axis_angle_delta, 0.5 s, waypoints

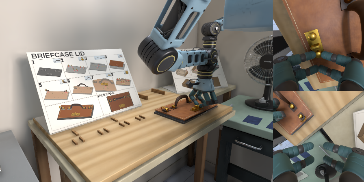R 331 -240 149, 0 0 -100, 79 -62 0, 19, tips 19 -17 109, 19 18 109, -19 18 109, -19 -18 109. L 246 -59 33, 0 0 -100, 95 -31 0, 10, tips 19 13 108, 19 -13 109, -19 -6 108, -19 6 108. Base. Camera -135 660 314, 72 -64 -26, -67 -75 -1

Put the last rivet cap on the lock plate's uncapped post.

right position: 0.0 0.0 0.0; gripper: 1.9; thumb: 0.0 0.0 0.0; index: 0.0 0.0 0.0; middle: 0.0 -0.1 0.0; ring: 0.0 0.0 0.0
left position: 0.0 0.0 0.7; gripper: 1.7; thumb: 0.0 0.3 0.0; index: 0.0 -0.3 0.0; middle: 0.0 -0.9 0.0; ring: 0.0 0.9 0.0
base: 0.0 0.0 0.0
